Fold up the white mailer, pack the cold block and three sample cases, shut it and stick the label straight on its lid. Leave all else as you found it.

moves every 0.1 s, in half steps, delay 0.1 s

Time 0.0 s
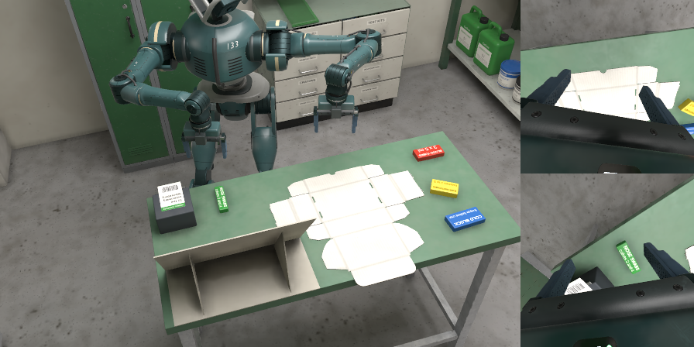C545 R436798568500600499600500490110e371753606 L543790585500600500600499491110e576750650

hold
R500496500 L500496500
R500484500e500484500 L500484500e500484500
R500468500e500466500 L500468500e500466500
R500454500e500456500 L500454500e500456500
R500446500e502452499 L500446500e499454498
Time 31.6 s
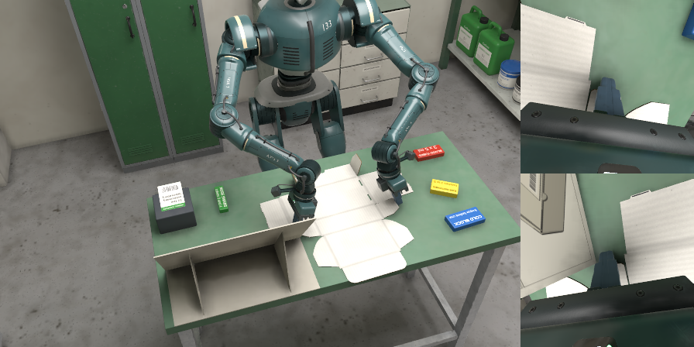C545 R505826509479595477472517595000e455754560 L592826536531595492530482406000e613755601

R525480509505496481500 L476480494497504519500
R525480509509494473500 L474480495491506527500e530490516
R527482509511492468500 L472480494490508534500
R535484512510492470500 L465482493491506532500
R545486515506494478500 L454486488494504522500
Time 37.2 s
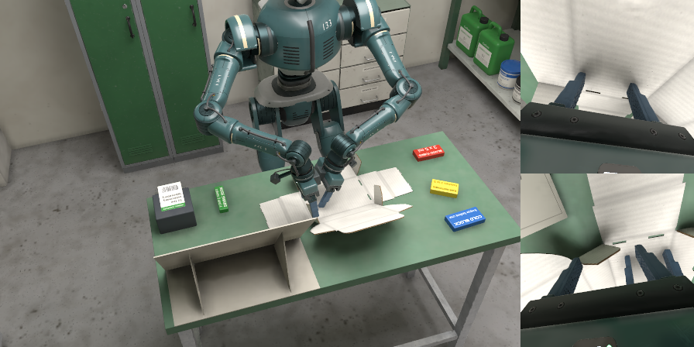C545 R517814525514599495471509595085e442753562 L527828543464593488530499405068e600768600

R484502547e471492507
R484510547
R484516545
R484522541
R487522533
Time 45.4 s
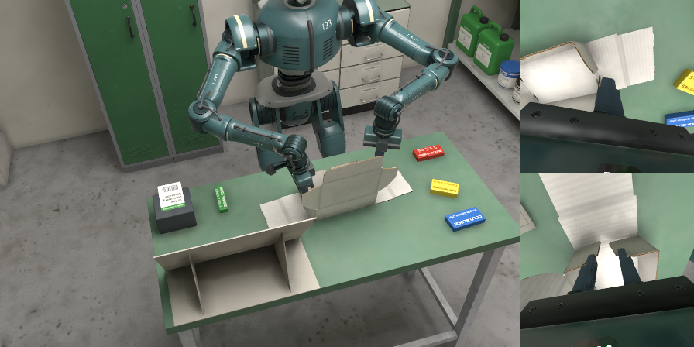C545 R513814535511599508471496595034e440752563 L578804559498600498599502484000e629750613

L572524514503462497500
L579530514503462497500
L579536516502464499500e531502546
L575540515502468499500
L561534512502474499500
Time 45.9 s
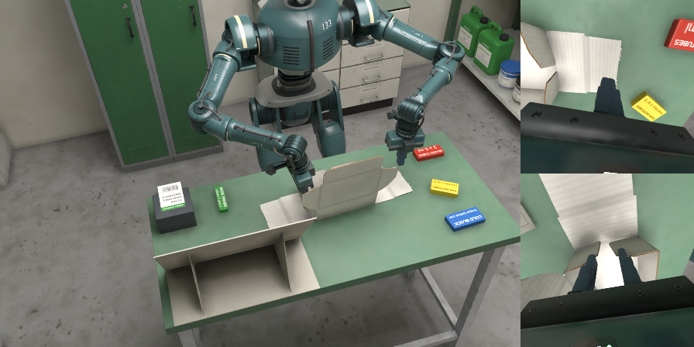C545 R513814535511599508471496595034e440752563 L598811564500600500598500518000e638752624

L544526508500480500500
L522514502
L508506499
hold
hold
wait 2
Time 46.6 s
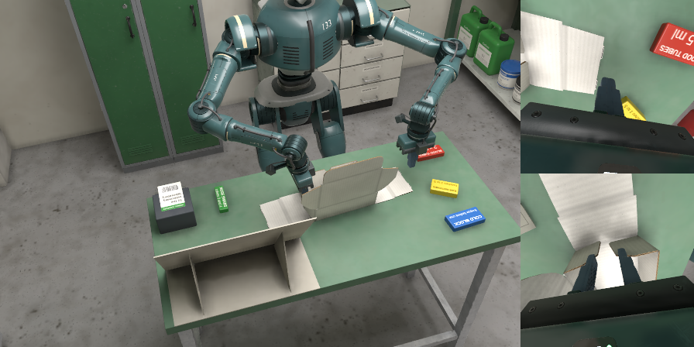C545 R513814535511599508471496595034e440752563 L606815566500600500596500529000e641752631

L499504496
L498504494
L500504494
hold
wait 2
L501518497499498486500
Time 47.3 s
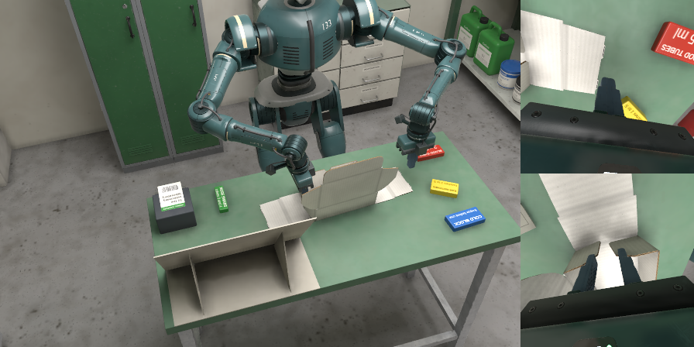C545 R513814535511599508471496596034e440752563 L606815565500600500596500529000e641753630

L503536497498498473500
L503544497496498467500
L505542496496498467500
L504536499496498478500
L501530497497498488500
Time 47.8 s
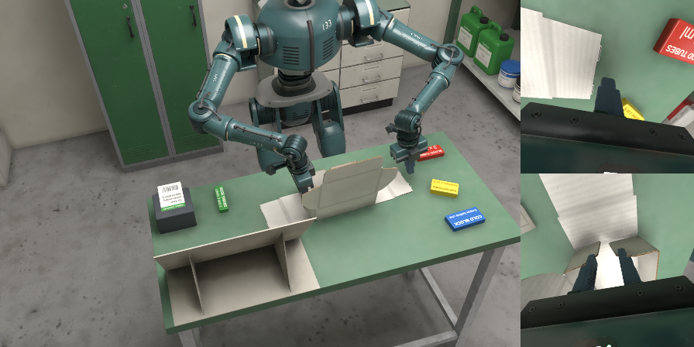C545 R513814535511599508471496596034e440752563 L606823565522598497593480531000e637756625

L499528498
L499524496
L491516495
L484510493
L475510491
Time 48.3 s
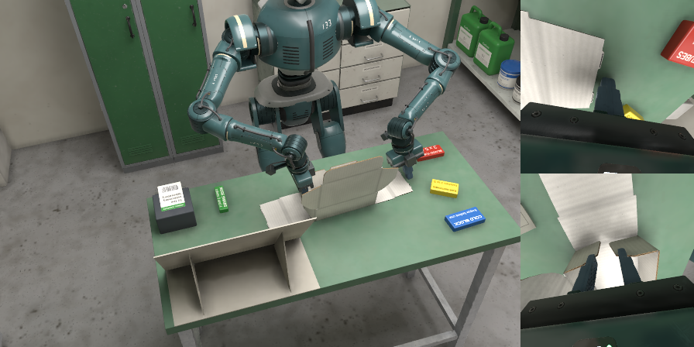C545 R513814535511599508471496596035e440752563 L606828565528596496591475533000e635758624

L470510488
L477504492e493498488
L487498494
L487488494501502508500
L489480494501502514500
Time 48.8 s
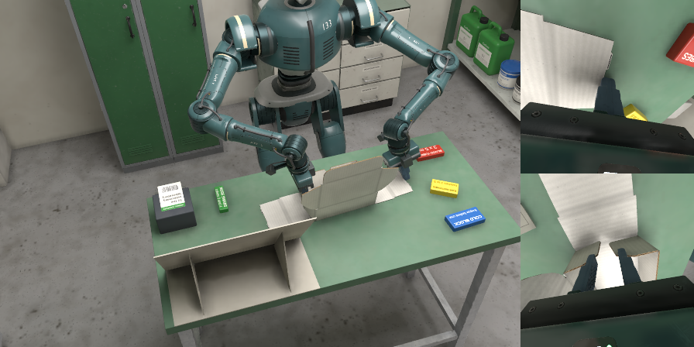C545 R513814535511599508471496595034e440753563 L604828564528596497591475532000e634758622

L486478491502502527500
L483480490504502537500
L477484490502502542500
L475488491499502541500
L471492488493502542500
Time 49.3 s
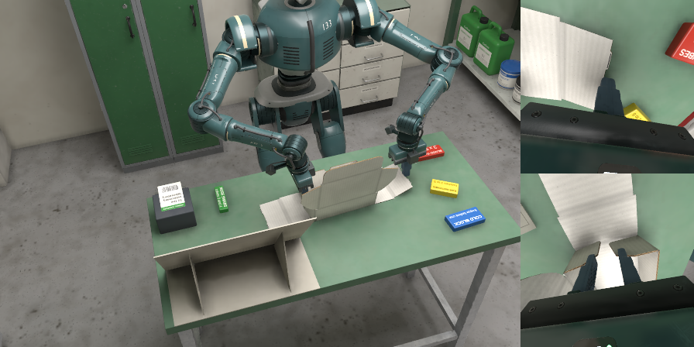C545 R513814535511599508471496596034e440752563 L602823564503600499595497531000e638757627

L471496486489502543500
L469500487488500541500
L465498488490500539500
L460494486492500529500
L457488485494500517500e496502495
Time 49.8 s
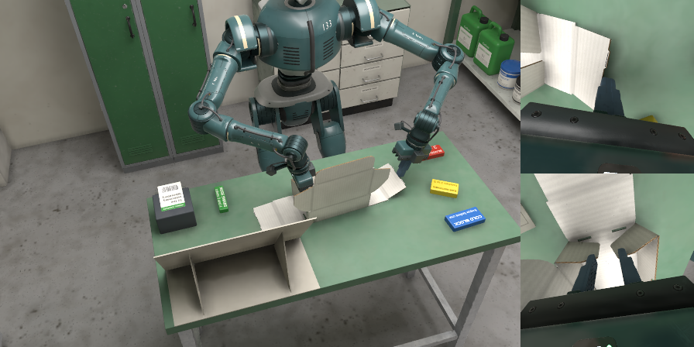C545 R514814535511599508471495596035e440753563 L596822561472596491591529529000e640759634

L463478487
L470470490
L470464490501500497500
L467462487505500491510
L463466487506500483500
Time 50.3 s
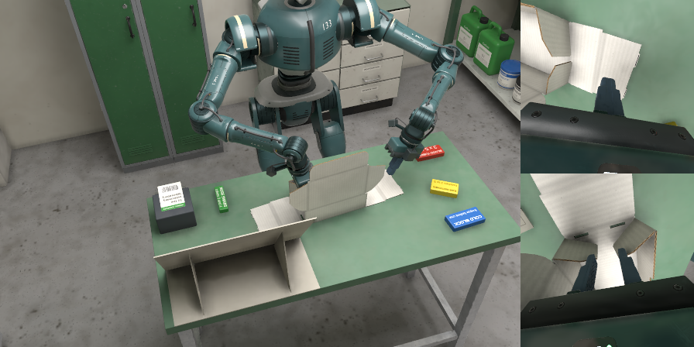C545 R514815535511599508471495595035e440753563 L586814558466594489589535528000e638758628

L460470486507500475538
L461476488510502470500
L465482488511500468540
L467488487509500468540
L467496487509500473500
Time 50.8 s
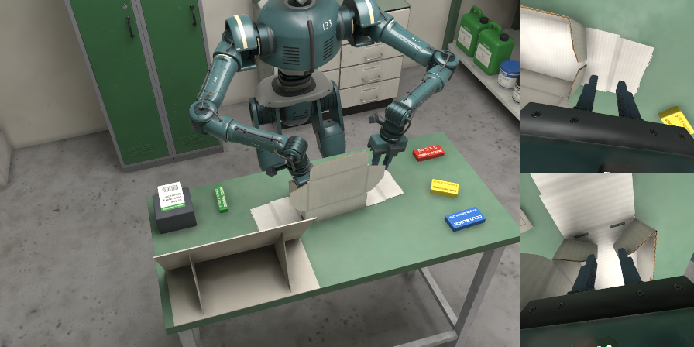C545 R514815535511599509471495595035e440753563 L576807555490599497595510530040e627753612

L463508489507500484500
L463518487502500495509
L465526488
L468530489e476506484
L477532492e483508490
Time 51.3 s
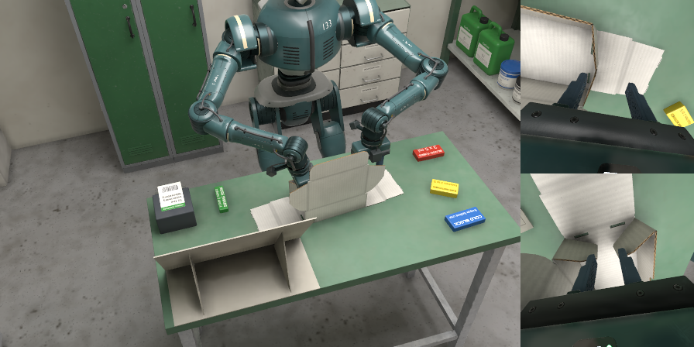C545 R514815535511599509471495595035e440753563 L567810552500600500595500530062e619754605

R494520502501500502479 L487530494
R494524502 L497522497
R493530503
R493528505
hold
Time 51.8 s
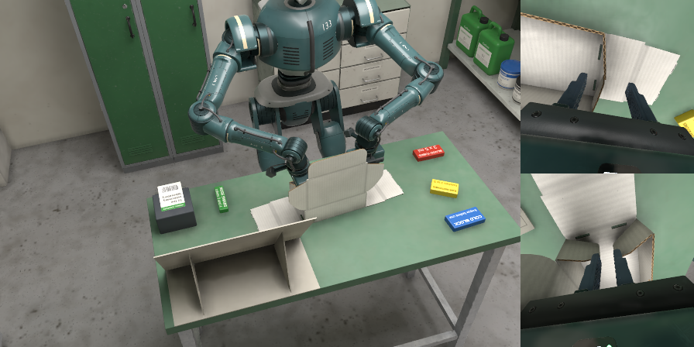C545 R513816535512599507471496596014e439754563 L564815551500600500595500530062e616755604

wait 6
L500500500
hold
L500500500
hold
hold
R497518508503498503522 L495484498500500500468
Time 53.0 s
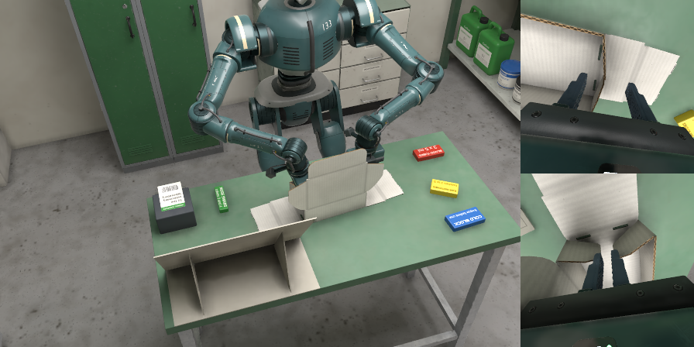C545 R513816535512599507471497596014e440754563 L564815552500600500595500530062e616755604

R497514508 L492464497500500500460
R494512507 L495452498500500500460
R490512502 L504454499502500499460
L527468504502500499460
L553484513
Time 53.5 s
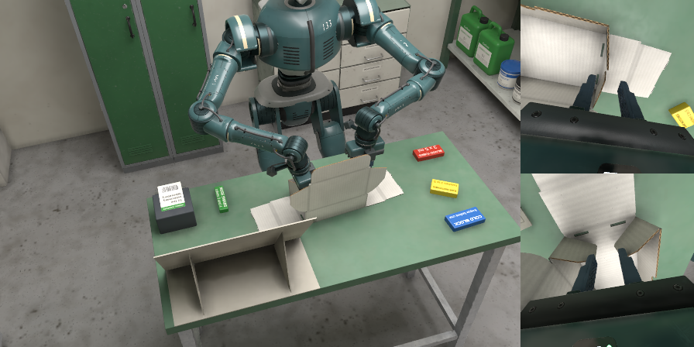C545 R514815536512599508470496595036e440753563 L564805552500600500595500530027e618751604

L577496521
L590500526e563490555
L597502528e563488561
L597502528e557490563
L595506527e551492564
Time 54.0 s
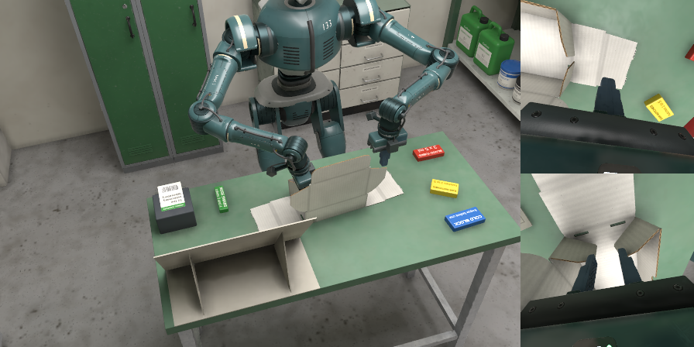C545 R514815536512599508470496595036e440753563 L584804558500600500595500530000e631749615

L585514524500500500500
L566532519
L548548511
L531550507
L519540505
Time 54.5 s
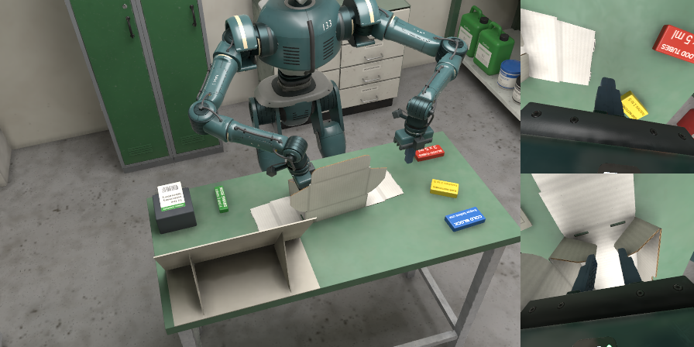C545 R514815536512599508470496595036e440753563 L604810564500600500595500530000e640750628

L509522501
hold
L499502498
hold
L499504498499500498500
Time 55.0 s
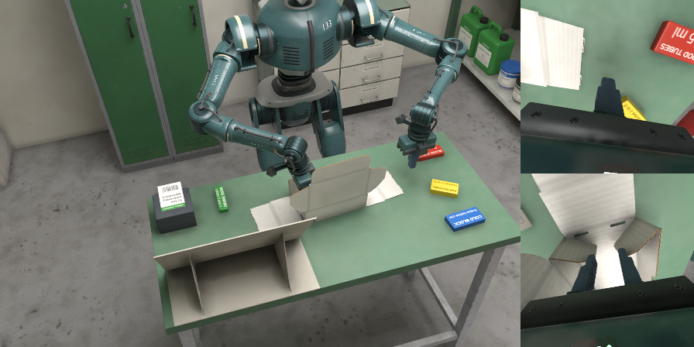C545 R514815536512599508470495595036e440753563 L606815565500600500595500530000e641752630

L499516498499500486500
L499532498496498474500
L500540500496498467500
L502540499496498467500
L502536499496500478500
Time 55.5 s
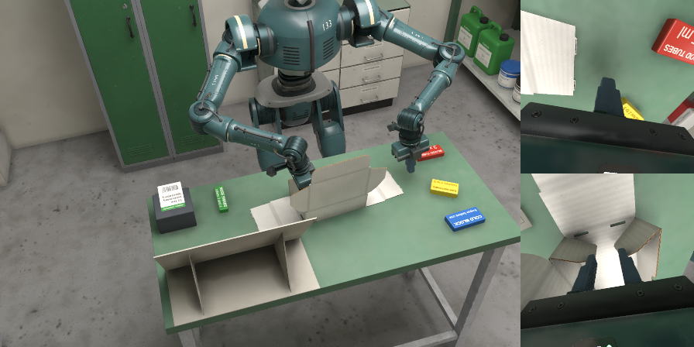C545 R514815536512599508470495595035e440753563 L607822565519598497593483531000e639754627

L499532498497500488500
L499526498
L497522499
L493514499
L487508494
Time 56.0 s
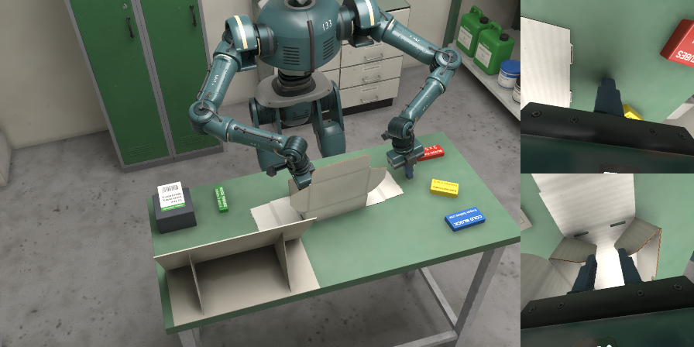C545 R514815536512599508470496595036e440753563 L607828565527596496591475532000e636757624

L480510493
L475510491
L470510490
L473508491e490500487
L478502494
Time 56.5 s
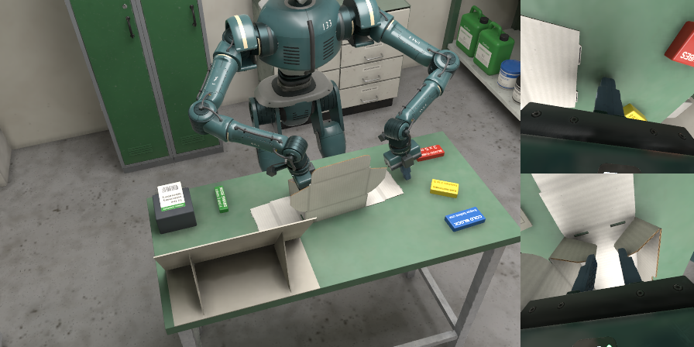C545 R514815536512599508470496595036e440753563 L604828564528596496591474532000e634757621

L486496497
L495488498501500508500
L499480496503500512500
L496480495504502522500
L493480494504502533500
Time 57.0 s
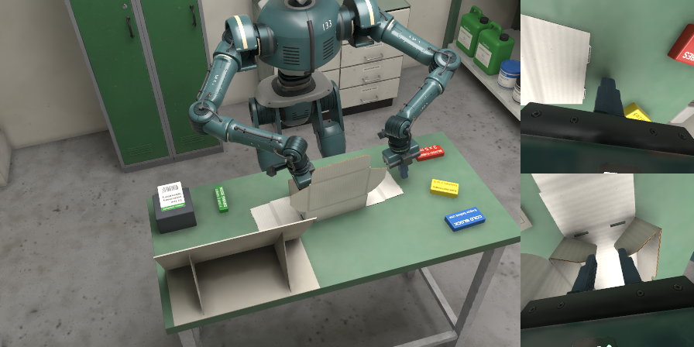C545 R514815536512599508470496595036e440753563 L601825563521598497593481531000e634756622

L490484496502500538500
L487488494500500539500
L484492493495500536500
L482496492491500536500
L477498492489500537500
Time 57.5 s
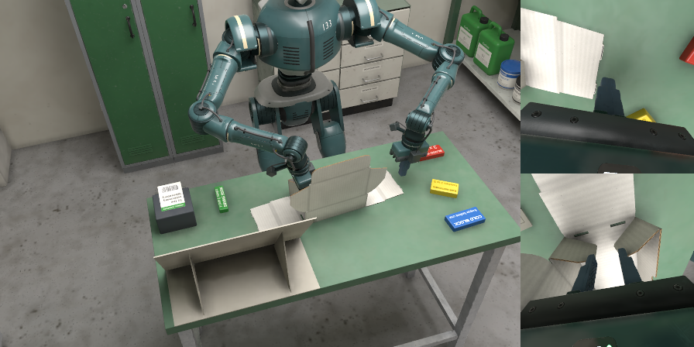C545 R514815536512599508470495595035e440753563 L598821562484599495594517530000e640757631

L472500490490500534500
L467496487493500526500
L463490487496500517500e496504495
L465480488e496496489
L468470489e496490484
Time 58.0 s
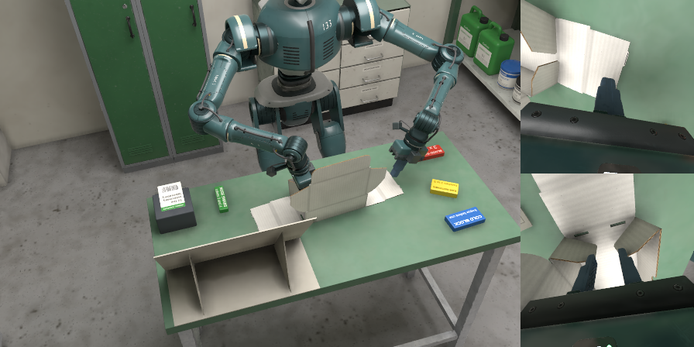C545 R514815536512599508470495595036e440753563 L590820560464593489589537528000e640759633

L470464490502500495500e493486477
L470462488504500490510
L463464487506500483500
L458470487507502475538
L461476488510502470500
